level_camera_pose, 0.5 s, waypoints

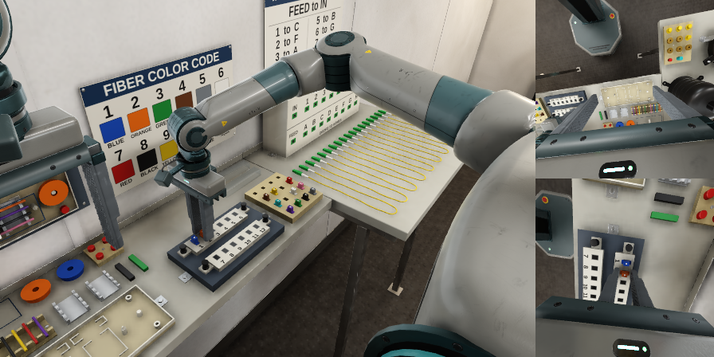R -147 580 636, 0 100 0, -77 0 64, 27. L -230 310 277, 0 100 0, -65 0 -76, 128. Base. Camera 627, 0 56 83, 100 0 0
R463645409500600500423500564027 L442578319500600500435500424128 B500500500

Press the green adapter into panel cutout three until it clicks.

R466640410500600500423500564027 L443578319500600500435500424128
